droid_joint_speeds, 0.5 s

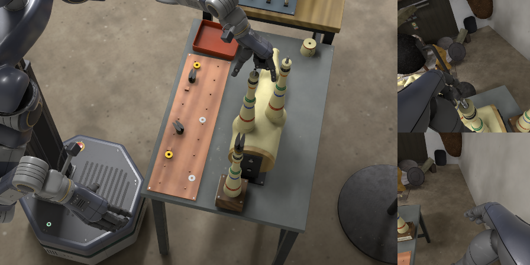R joints 99 43 -47 132 67 -100 42, 351 -337 442, 25 43 -87, 87 -50 0, 96, tips 15 -12 123, 21 106 124, 4 106 125, -13 107 122, -28 104 102. L joints 29 69 -50 83 47 -83 46, 627 120 453, 4 -35 -94, -100 -10 -1, 68, tips 15 11 123, 15 -100 125, 6 -43 73, -10 -41 62, -22 -39 58. Torso joints 678. Base. Camera 685 -826 1847, -11 46 -88, 97 25 1

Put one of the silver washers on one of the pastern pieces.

[0.00, 0.00, 0.00, 0.00, 0.00, 0.00, 0.00, 0.00, 0.000, 0.000, 0.000, 0.000, 0.000, 0.000, 0.000, 0.000, 0.000, 0.000, 0.000, 0.000, 0.000, 0.000, 0.000, 0.12, -0.05, 0.03, 0.06, 0.04, -0.02, -0.10, 0.52, 0.000, -0.035, -0.004, 0.000, 0.038, -0.006, 0.000, 0.000, 0.000, -0.001, -0.003, 0.006, -0.001, 0.000, 0.002, 0.000, 0.000, 0.000, 0.000]
